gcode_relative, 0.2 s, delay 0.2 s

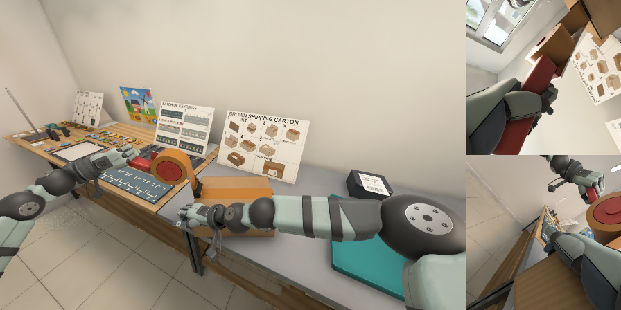R 403 227 48, 10 35 -93, 23 90 36, 0, tips 54 80 67, 19 68 88, 4 71 93, -11 66 89. L 490 441 246, 100 -6 -2, 5 93 -38, 0, tips 44 -55 83, 15 -37 100, 5 -21 67, -5 -18 65. Base. Head 15 31. Camera 139 27 496, 83 22 -51, 26 -97 0

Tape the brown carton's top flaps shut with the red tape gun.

T2 G91 G1 X-3.4 Y14.5 Z-6.0 A-3.9 B-0.9 C0.0 S0.4
T2 M100 (thumb) -2.5 0.2 1.0
